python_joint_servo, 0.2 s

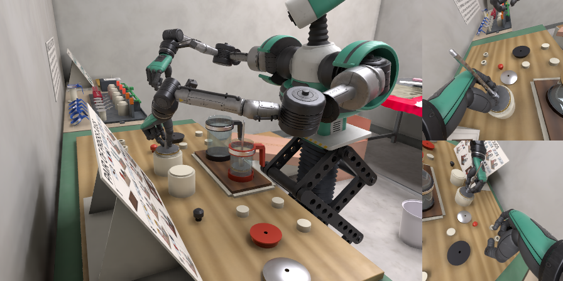R joints 90 74 -67 105 98 -69 -9, 513 -279 224, 0 0 -100, 77 64 0, 11, tips 18 28 107, 17 66 108, 7 43 74, -10 40 66, -21 39 59. L joints 85 18 -73 63 103 -68 -22, 570 -36 118, -28 -12 -95, -41 91 1, 8, tips 15 -35 124, 24 -58 125, 7 -58 125, -10 -43 56, -22 -42 51. Torso joints 233. Base. Camera 800 831 466, -38 -85 -36, -92 40 1
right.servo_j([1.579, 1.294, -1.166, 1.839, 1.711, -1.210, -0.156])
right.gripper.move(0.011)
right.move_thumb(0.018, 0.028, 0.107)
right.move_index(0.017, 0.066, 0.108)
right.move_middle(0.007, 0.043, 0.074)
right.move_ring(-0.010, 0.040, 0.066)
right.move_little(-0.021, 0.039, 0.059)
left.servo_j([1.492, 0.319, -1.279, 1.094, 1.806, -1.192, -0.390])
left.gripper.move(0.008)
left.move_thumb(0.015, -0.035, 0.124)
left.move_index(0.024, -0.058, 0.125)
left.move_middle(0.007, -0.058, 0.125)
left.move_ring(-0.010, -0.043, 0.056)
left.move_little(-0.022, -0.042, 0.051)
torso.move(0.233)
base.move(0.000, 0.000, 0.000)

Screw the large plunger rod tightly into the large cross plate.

right.servo_j([1.578, 1.297, -1.165, 1.838, 1.713, -1.209, -0.159])
right.gripper.move(0.012)
right.move_thumb(0.017, 0.028, 0.106)
right.move_index(0.018, 0.066, 0.107)
left.servo_j([1.525, 0.475, -1.388, 1.404, 1.581, -0.955, 0.195])
left.gripper.move(0.000)
left.move_thumb(0.016, -0.045, 0.121)
left.move_index(0.023, -0.051, 0.123)
left.move_middle(0.007, -0.055, 0.124)
left.move_ring(-0.010, -0.042, 0.056)
